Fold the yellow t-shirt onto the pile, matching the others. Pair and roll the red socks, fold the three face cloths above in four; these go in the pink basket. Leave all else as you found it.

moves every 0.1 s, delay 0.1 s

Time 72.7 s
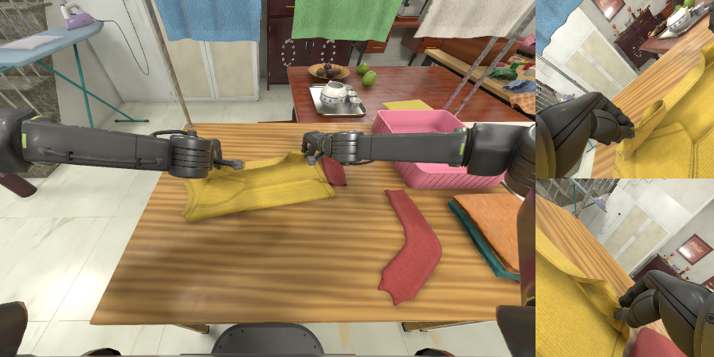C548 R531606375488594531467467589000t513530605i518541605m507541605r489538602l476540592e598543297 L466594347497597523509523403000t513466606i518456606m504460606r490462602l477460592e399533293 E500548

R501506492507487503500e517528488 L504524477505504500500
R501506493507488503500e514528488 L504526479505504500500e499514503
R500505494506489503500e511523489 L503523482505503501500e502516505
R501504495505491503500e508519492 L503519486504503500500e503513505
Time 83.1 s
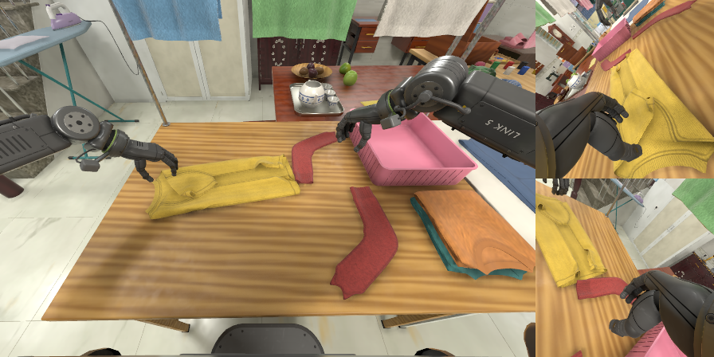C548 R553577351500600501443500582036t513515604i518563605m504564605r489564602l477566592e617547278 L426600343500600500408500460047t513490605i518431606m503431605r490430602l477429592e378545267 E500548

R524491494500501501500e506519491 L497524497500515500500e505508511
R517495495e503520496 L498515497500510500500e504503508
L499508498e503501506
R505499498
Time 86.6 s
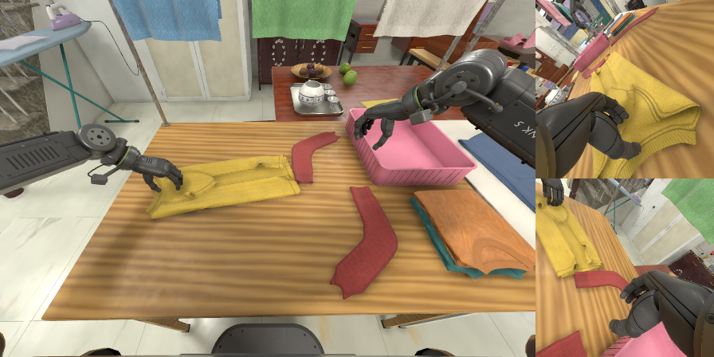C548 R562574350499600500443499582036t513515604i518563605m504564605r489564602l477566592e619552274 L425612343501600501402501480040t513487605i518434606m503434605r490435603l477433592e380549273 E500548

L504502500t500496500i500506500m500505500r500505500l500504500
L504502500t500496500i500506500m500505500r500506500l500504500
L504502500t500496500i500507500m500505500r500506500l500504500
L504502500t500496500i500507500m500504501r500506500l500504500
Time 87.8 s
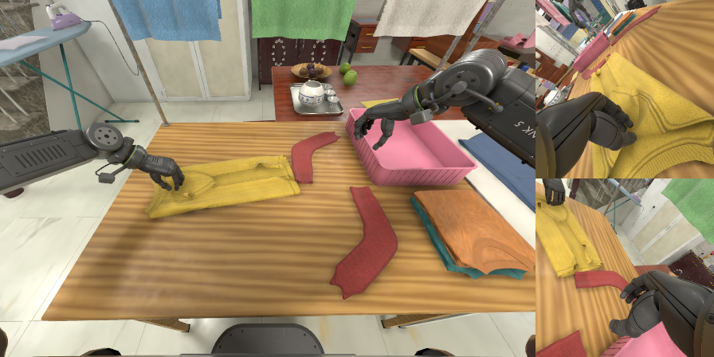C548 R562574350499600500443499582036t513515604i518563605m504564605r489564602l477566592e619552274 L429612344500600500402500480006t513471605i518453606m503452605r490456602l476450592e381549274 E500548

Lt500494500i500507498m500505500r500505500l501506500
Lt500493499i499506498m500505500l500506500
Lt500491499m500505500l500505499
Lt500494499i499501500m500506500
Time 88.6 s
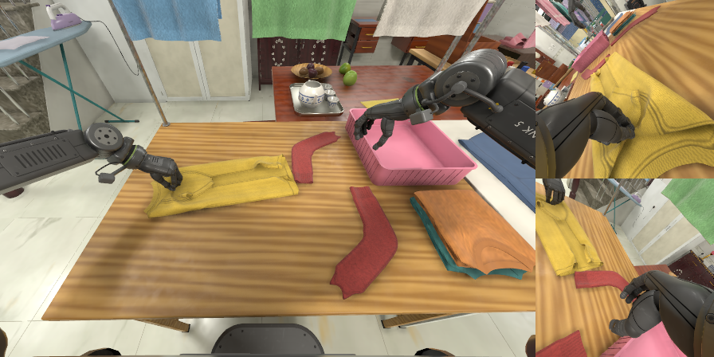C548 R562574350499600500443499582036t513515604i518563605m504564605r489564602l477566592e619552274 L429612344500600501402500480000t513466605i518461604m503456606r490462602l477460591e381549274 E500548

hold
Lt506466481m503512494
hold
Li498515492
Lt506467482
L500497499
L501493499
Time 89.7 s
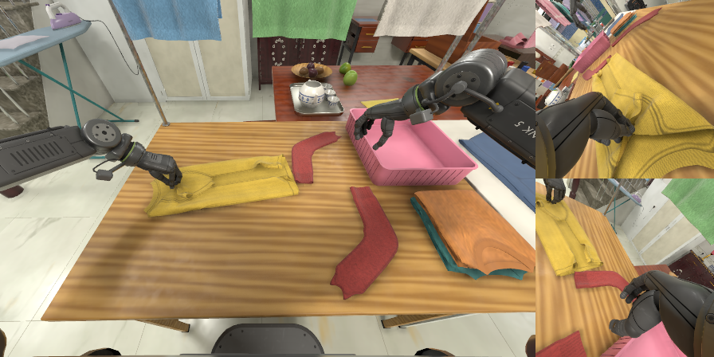C548 R562574350499600500443499582036t513515604i518563605m504564605r489564602l477566592e619552274 L429609344500600500402500480000t511461604i518462604m502454607r490462602l477460591e381548274 E500548

L513466502499500502500
L516467502499500503500
L520468503499500504500e509483511
L524469503499500504500e511481513
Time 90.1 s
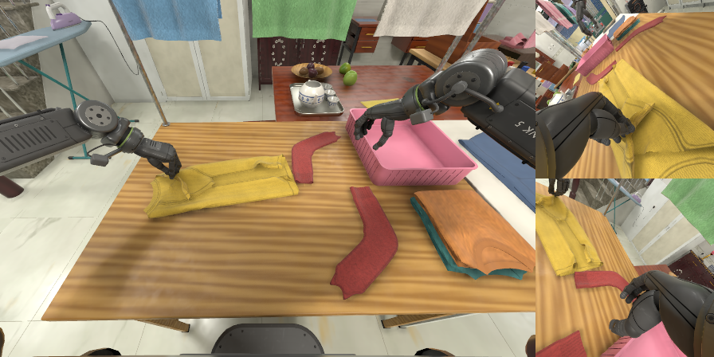C548 R562574350499600500443499582036t513515604i518563605m504564605r489564602l477566592e619552274 L433599344498600499402498480000t510457603i518461604m501458606r490462602l477460591e381545275 E500548

L525473503499500504500
L523478503
L517485502
L510491501500500501500
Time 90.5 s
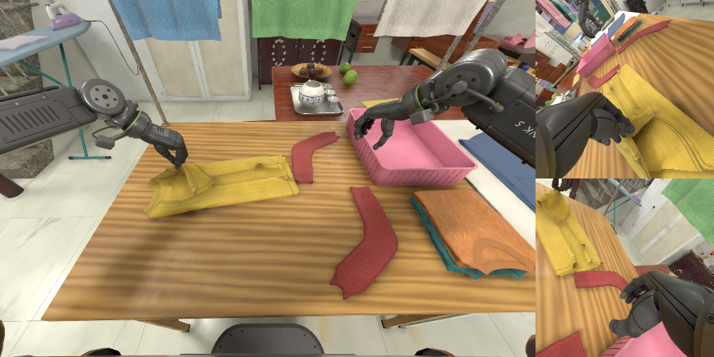C548 R562574350499600500443499582036t513515604i518563605m504564605r489564602l477566592e619552274 L439590346494600498402494480000t510457603i518461604m501458606r490462602l477460591e384540279 E500548

hold
hold
hold
hold
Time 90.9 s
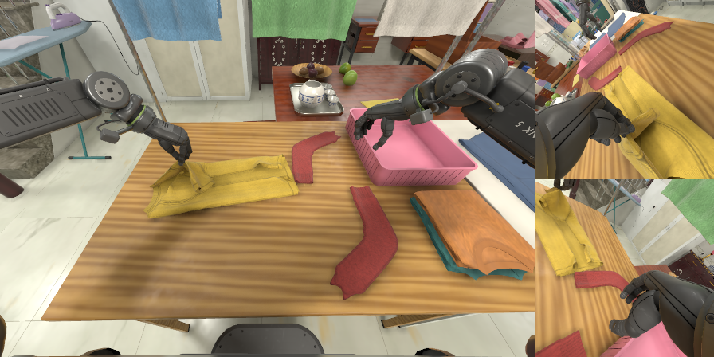C548 R562574350499600500443499582036t513515604i518563605m504564605r489564602l477566592e619552274 L442588346493600498402493480000t510457603i518461604m501458606r490462602l477460591e386538280 E500548

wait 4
L496503498500500499500
L491506497
L484512495501500497500
L479517494501500496500
L478522493501499496500
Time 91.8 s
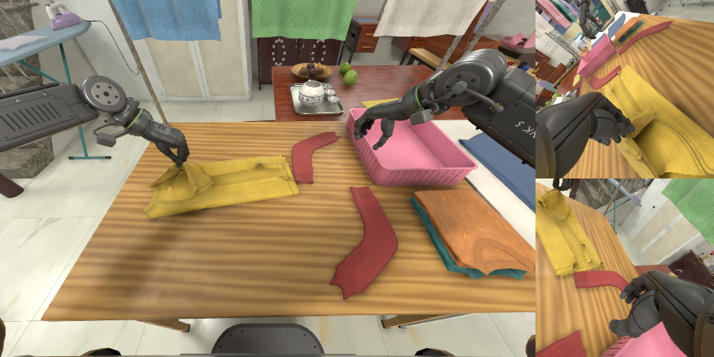C548 R562574350499600500443499582036t513515604i518563605m504564605r489564602l477566592e619552274 L439590345495600499402495480000t510457603i518461604m501458606r490462602l477460591e385540279 E500548

L478524493501499496500
L480526493501500497500
L482527494
L484529494501500499500
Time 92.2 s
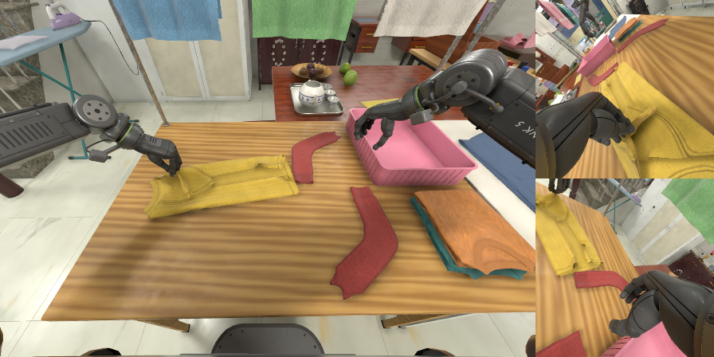C548 R562574350499600500443499582036t513515604i518563605m504564605r489564602l477566592e619552274 L433598344499600500402499479000t510457603i518461604m501458606r490462602l477460591e381544274 E500548

L487529494e497509496
L489526495e498507497
L492521496e500505501
L495514497500500500500
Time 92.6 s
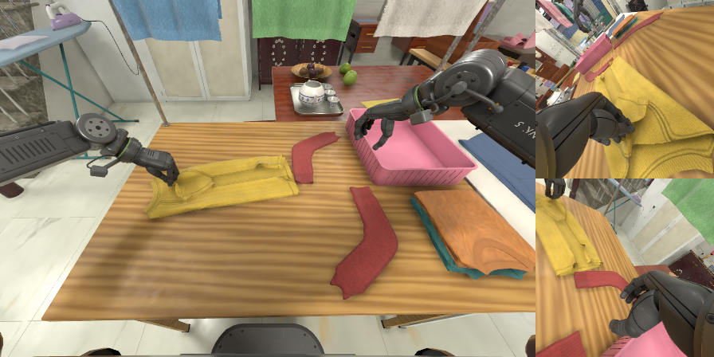C548 R562574350499600500443499582036t513515604i518563605m504564605r489564602l477566592e619552274 L429607342500600500402500479000t510457603i518461604m501458606r490462602l477460591e380547272 E500548

hold
hold
hold
hold
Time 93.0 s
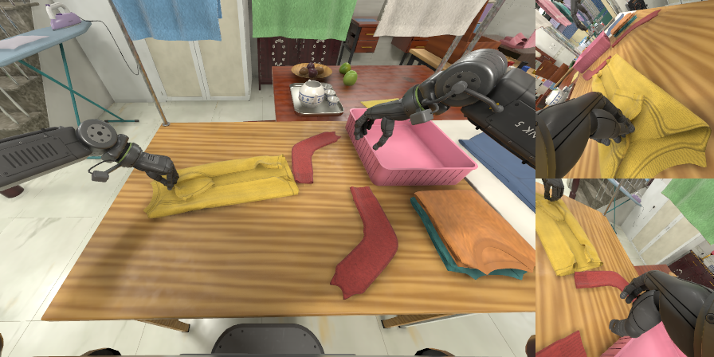C548 R562574350499600500443499582036t513515604i518563605m504564605r489564602l477566592e619552274 L428609342500600500402500479000t510457603i518461604m501458606r490462602l477460591e380548272 E500548

Lt506473484l500499500
Lt505485493i499504498m502503497r499493501l498493502
Lt503512502i501487502m501487500r498481502l497480502
Lt502530502i500473501m501477499r499475501l499474501
Lt503532502i501475500m502475500r500477500l501480499
Lt501526500i499483499m502488499r502487498l502489499
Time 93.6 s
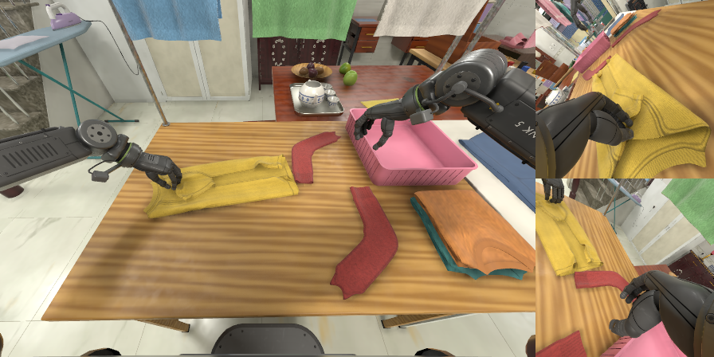C548 R562574350499600500443499582036t513515604i518563605m504564605r489564602l477566592e619552274 L428609342500600500402500479017t512473605i518444606m502442606r488441604l474439594e380548272 E500548

Lt500512499i499493499m501493499r501493499l502493498
Li499497500r501497499
Lt500501500m500498500
hold
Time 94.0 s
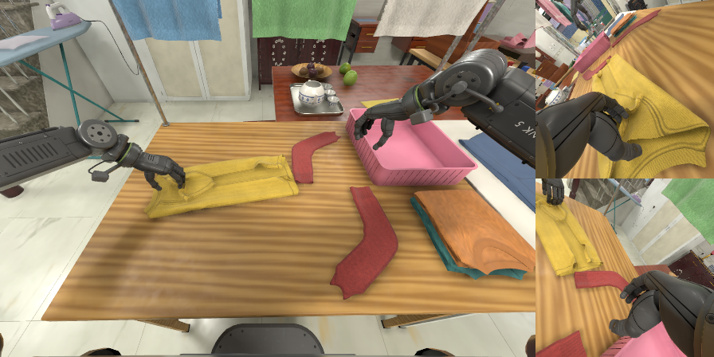C548 R562574350499600500443499582036t513515604i518563605m504564605r489564602l477566592e619552274 L428609342500600500402500479046t513490605i517432605m503432605r489431602l477430592e380548272 E500548

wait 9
L496496499
L492493499
L487486500
L485481501
L483477502500501500500
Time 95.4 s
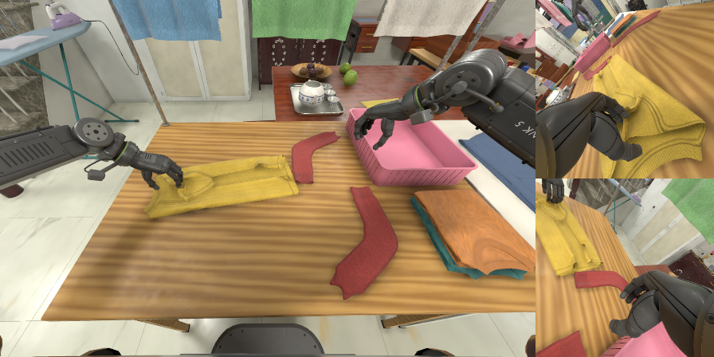C548 R562574350499600500443499582036t513515604i518563605m504564605r489564602l477566592e619552274 L426608342500600500402500479046t513490605i517432606m504432605r490431602l477429591e379548271 E500548

L483475504
L484473507
L485472509500500500500
L487471511
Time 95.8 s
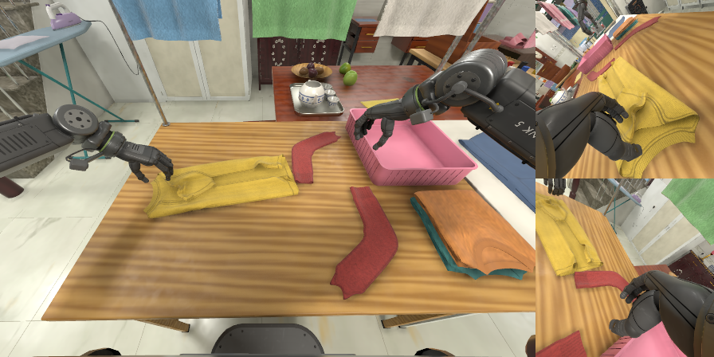C548 R562574350499600500443499582036t513515604i518563605m504564605r489564602l477566592e619552274 L421601343500600500402500480046t513490605i517432606m504432605r490431602l477429591e379547270 E500548

L489471512
L492473512
L495478510e507490511
L497486506
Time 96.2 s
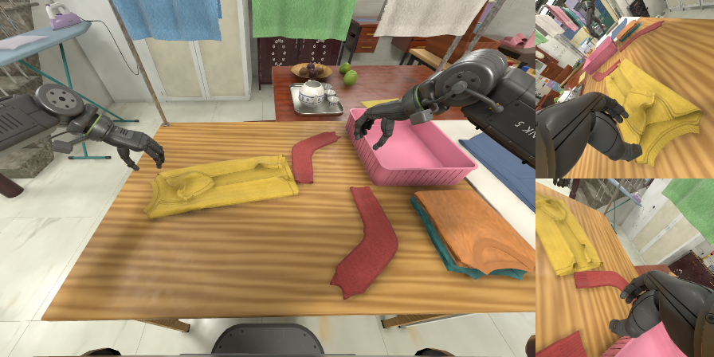C548 R562574350499600500443499582036t513515604i518563605m504564605r489564602l477566592e619552274 L417592347500600500402500480046t513490605i517432606m504432605r490431602l477429591e380545272 E500548

hold
hold
L500498499
hold
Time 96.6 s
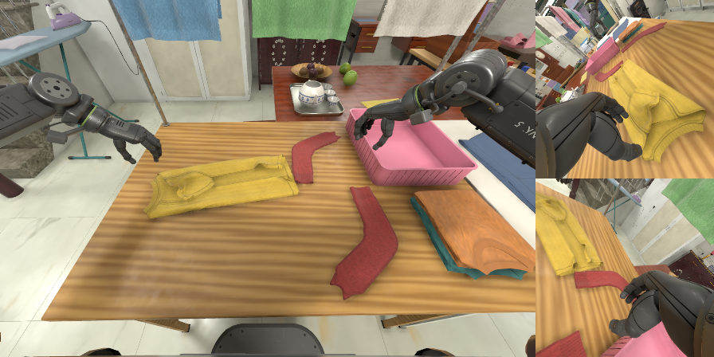C548 R562574350499600500443499582036t513515604i518563605m504564605r489564602l477566592e619552274 L416589349500600500402500480046t513490605i517432606m504432605r490431602l477429591e381543274 E500548

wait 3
R496499498499500501500
R487499497497500506500
R473499495494501513500
R455497493490501522500e493504512
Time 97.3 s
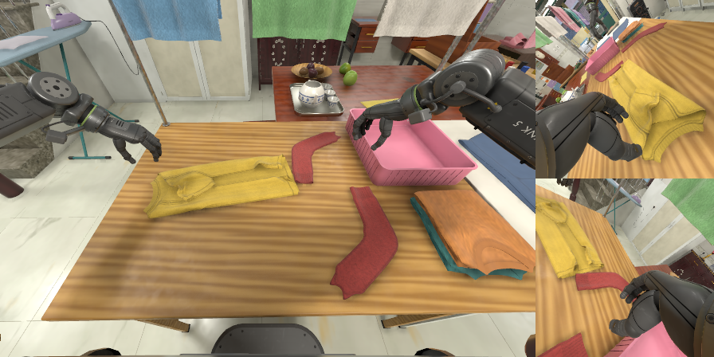C548 R560574349496600499443499582036t513515604i518563605m504564605r489564602l477566592e619552274 L416589349500600500402500480046t513490605i517432606m504432605r490431602l477429591e381543274 E500548

R438494489485502531500e489505517
R423488484478503539500e486506521
R412479479469505547500e482510525
R405468475459506554500e479514527
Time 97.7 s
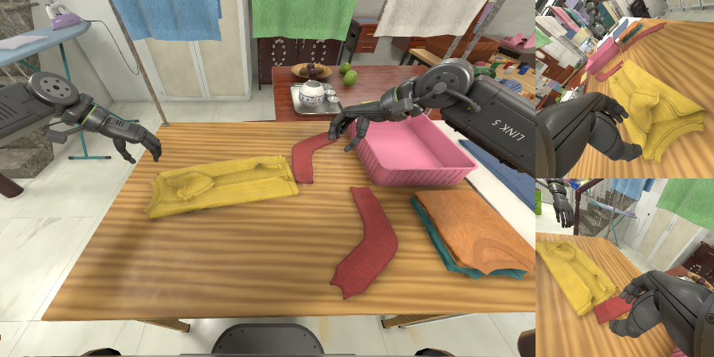C548 R540571346465592483446495584036t513515604i518563605m504564605r489564602l477566592e616553279 L416588349500600500402500480046t513490605i517432606m504432605r490431602l477429591e381542274 E500548

R403456474448508559500e475518529
R406445477436509561500e470522531
R414437484422509562500e466526531
R425435496409508561500e462528531
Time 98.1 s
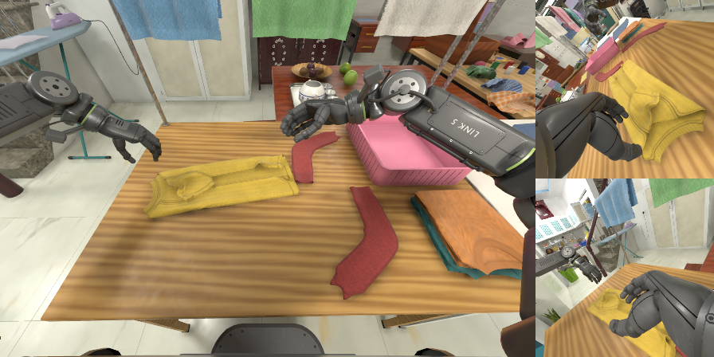C548 R509557337421537451452512587036t513515604i518563605m504564605r489564602l477566592e609557287 L416588349500600500402500480046t513490605i517432606m504432605r490431602l477429591e381543274 E500548

R437440511397505558500e458533529
R446455528386502554500e454535527
R451478540377498549500e449536525
R451502545373495542500e450529522
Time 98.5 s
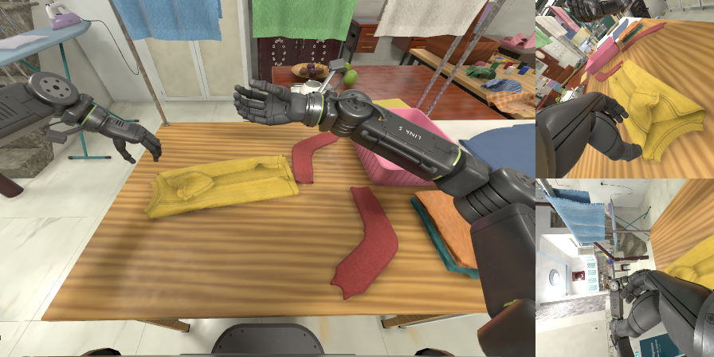C548 R489535341427438473434556549036t513515604i518563605m504564605r489564602l477566592e597566297 L416589349500600500402500480046t513490605i517432606m504432605r490431602l477429591e381543274 E500548

R449520543377495532500
R450534538384498522500
R454547531392502512500e461479522
R460558520397505504500e465471520
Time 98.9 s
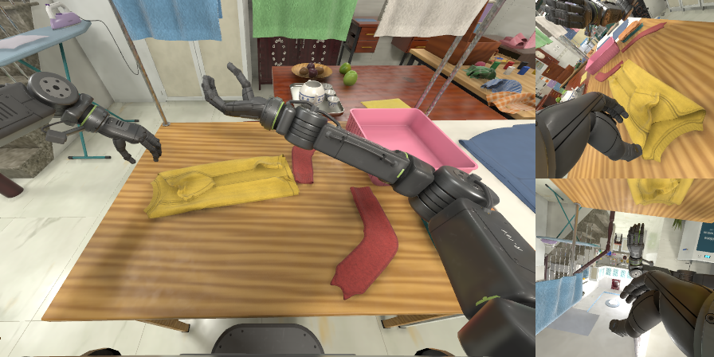C548 R474540358451440563413542473036t513515604i518563605m504564605r489564602l477566592e583572303 L416589349500600500402500480046t513490605i517432606m504432605r490431602l477429591e381543274 E500548

R466565504402507497500e465468518
R472565485408509492500e468466515
R479561467414510487500e470467512
R485553453421510484500e470467510
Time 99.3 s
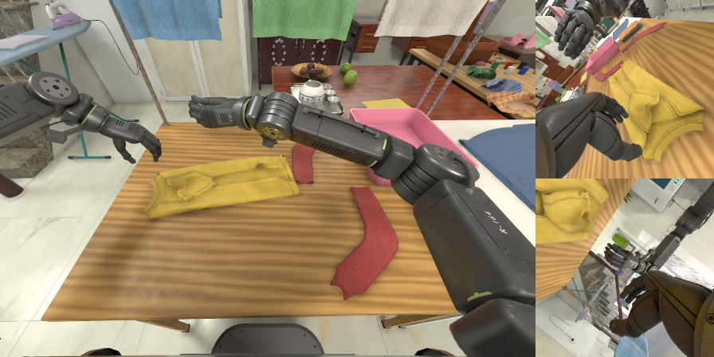C548 R464562361458525587410502456036t513515604i518563605m504564605r489564602l477566592e573563309 L416589349500600500402500480046t513490605i517432606m504432605r490431602l477429591e381543274 E500548

R492543445429509482500e472468508
R497532441437509481500e475472506 L501499499
R501522441445508480500e477476504 Le501501501
R504513445453507481500e480479502
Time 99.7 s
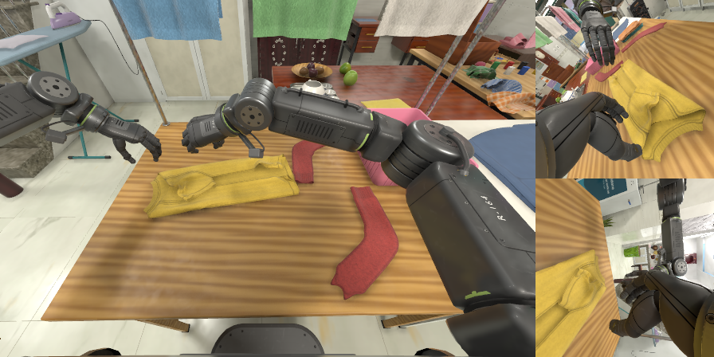C548 R461578344476585547405490469036t513515604i518563605m504564605r489564602l477566592e565553312 L416588349500600500402500480046t513490605i517432606m504432605r490431602l477429591e381543274 E500548

R506506452461505483500e483482501
R506502460470504486500
R505499470478503489500
R504498480486502492500
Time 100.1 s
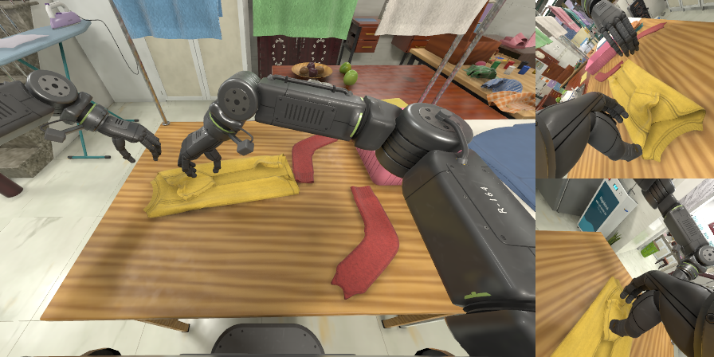C548 R463580328495599509402497478036t513515604i518563605m504564605r489564602l477566592e559547312 L416588349500600500402500480046t513490605i517432606m504432605r490431602l477429591e382542274 E500548

R503498489
hold
R501499497
hold
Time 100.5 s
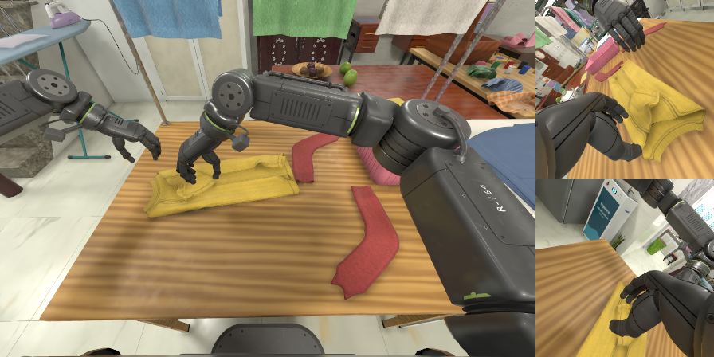C548 R464580324500600500402500479036t513515604i518563605m504564605r489564602l477566592e557545312 L416588349500600500402500480046t513490605i517432606m504432605r490431602l477429591e382542274 E500548

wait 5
R502500499
hold
hold
hold
hold
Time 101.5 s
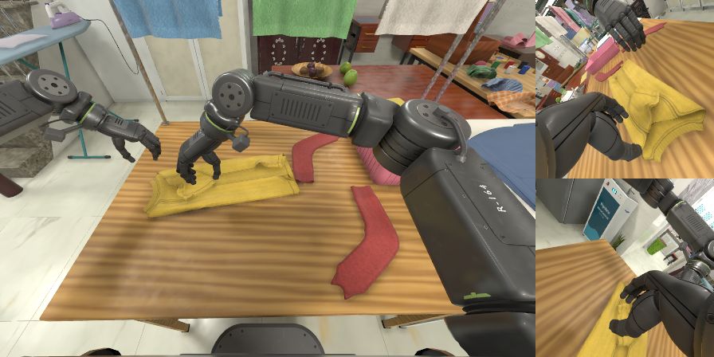C548 R464580324500600500402500479036t513515604i518563605m504564605r489564602l477566592e558545312 L416588349500600500402500480046t513490605i517432606m504432605r490431602l477429591e382542274 E500548

R492500499t500497500i500504500m500503500r500503500l500503500 L501500501t500497500i500501500m500501500r500501500l500502500
R483501499 L502500504t500492499i500504499m500502499
R469505499t500497500r500503500 L503502508t500497500i500501500m500501500
R460508500 L503505511t500501500r500501500
R455512500 L504508512
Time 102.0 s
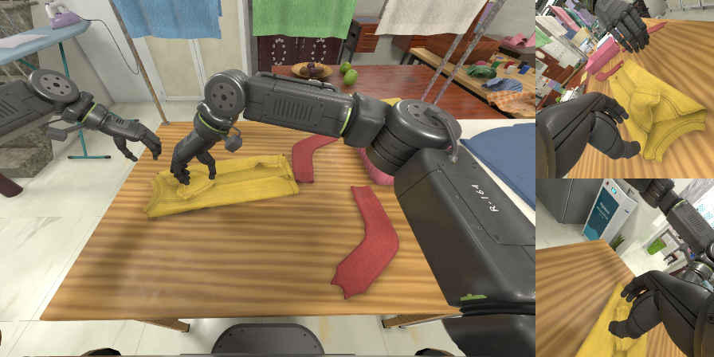C548 R460581324500600500402500479042t512512604i518567605m504567605r489567602l477569592e553546312 L417588350500600500402500480039t513485604i517434605m504433605r490432602l477431591e382542275 E500548

R455515499500500501500 L504510511501500499500
R458518499e454509494 L505513510
R461521498500499501500e457510492 L505514509t500501500
R464523499 L505516507500499500500
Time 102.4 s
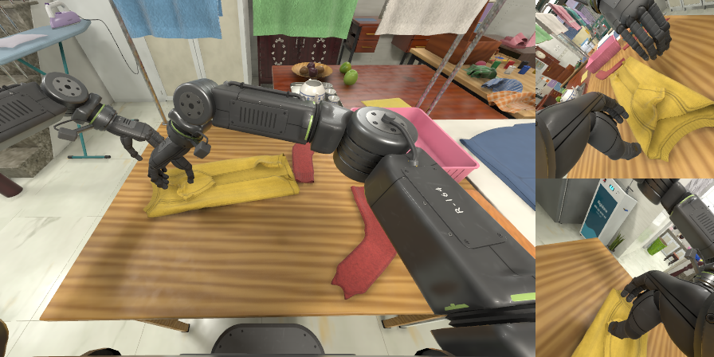C548 R446585324500600500402500479043t512512604i518567605m504567605r489568602l477569592e539548311 L418591354501600500402501480043t513488605i517433606m504433605r490432602l477431591e384543278 E500548

R468525499 L505517506
R472526499 L506519505500499500500
R476528498 L506520503
R479532497501500500500 L506523502
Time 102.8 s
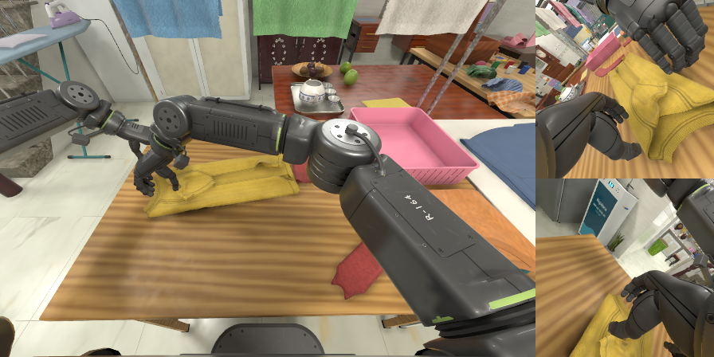C548 R435592324500600499402500478043t512512604i518567605m504567605r489568602l477569592e528552308 L419596356501600500402501479043t513488605i517433606m504433605r490432602l477431591e386545281 E500548

R482534496501500499500 L506525501
R487532496 L506524501e504509505
R491528496 L505521500e504506505
R496518498 L504513499
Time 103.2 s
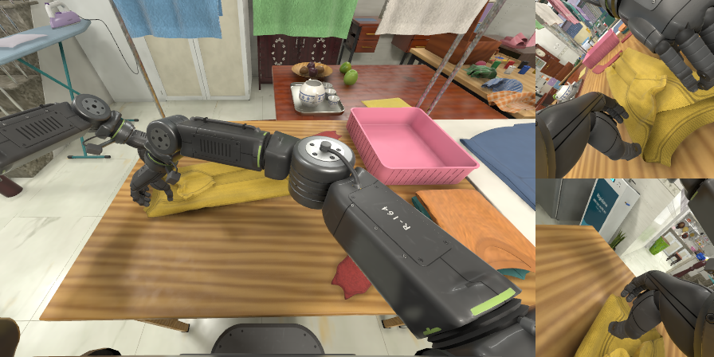C548 R429603324501600499402501478043t512512604i518567605m504567605r489568602l477569592e520557305 L421604357501600500402501479043t513488605i517433606m504433605r490432602l477431591e387548282 E500548

R499510498 L503507499
hold
hold
hold
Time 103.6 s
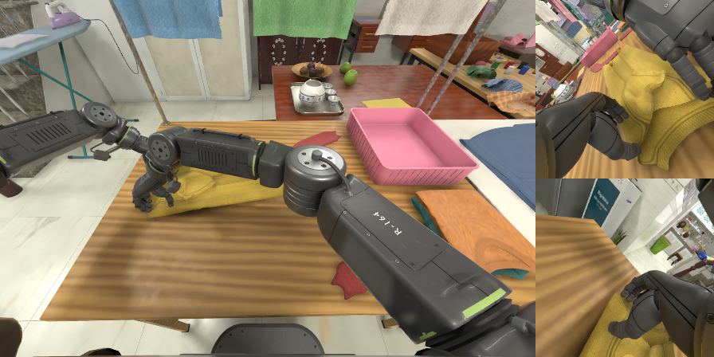C548 R428608323501600500402501478043t512512604i518567605m504567605r489568602l477569592e519560304 L421608357501600500402501479043t513488605i517433606m504433605r490432602l477431591e388549283 E500548

hold
hold
hold
L502498498
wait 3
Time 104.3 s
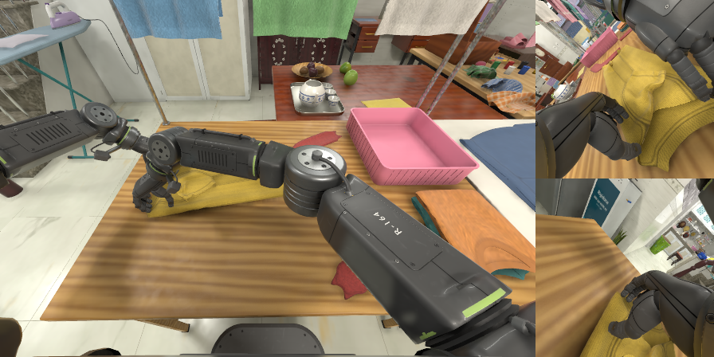C548 R428608323501600500402501478043t512512604i518567605m504567605r489568602l477569592e519560304 L422608357501600500402501479043t513488605i517433606m504433605r490432602l477431591e387549283 E500548

hold
R501502500 L501502499500500499500
R501506500 L501506499
R501509501500500499500 L501510498
R501511501 L500511498
R501511501 L500512498
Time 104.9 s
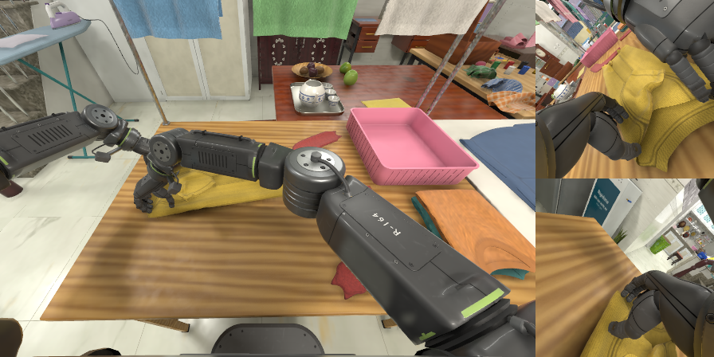C548 R428609324501600500402501478043t512512604i518567605m504567605r489568602l477569592e518561304 L422609357502600500402502479043t513488605i517433606m504433605r490432602l477431591e387550283 E500548

R501511501501500500500 L500511498
R501509500 L501508498
R501507500 L501504498
R501505500 L500502499
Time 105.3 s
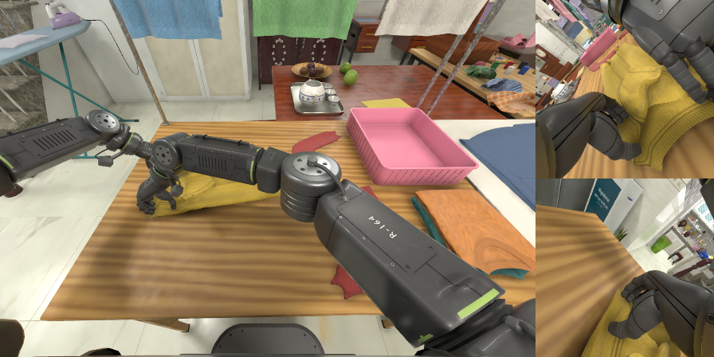C548 R428612325502600500402502478043t513512604i518567605m504567605r489568602l477569592e517563303 L421612357503600501402503479043t513488605i517433605m504433605r490432602l477431591e387552284 E500548

R501504500i500501501
R501503500 Li501500500
R501502500m499501500 L501503499
hold
Rm499501501 L501502499
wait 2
Rt500501500i501501500m501500500r500499500 Li501501500l500502500
R502502500t500505500i500495500m501495500r500495500l500496500 L501502499t500495500i500505500m500505500r500505500l500507500
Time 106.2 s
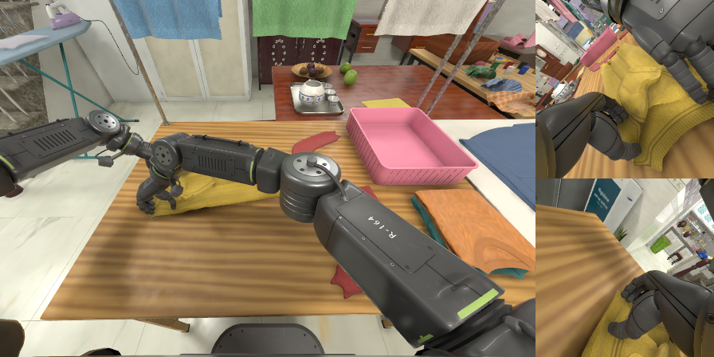C548 R427612325501600500402501478043t513511604i517566605m503567606r489568602l477569592e517563303 L421612357503600501402503478043t513489605i517433605m504433605r490432602l477431591e387552284 E500548

R503502501 L502502499
R505502501t500505500m500495500r500495500l500496500 L504502499t500495500i500505500r500505500l500506500
R506502501t500505500i500495500m500494500r500495500l500496500 L505502500t500496500i500505500m500505500r500505500l500506500
R506501501i500495500r500495500l500496500 L505502500t500496500i500505500r500505500l500506500
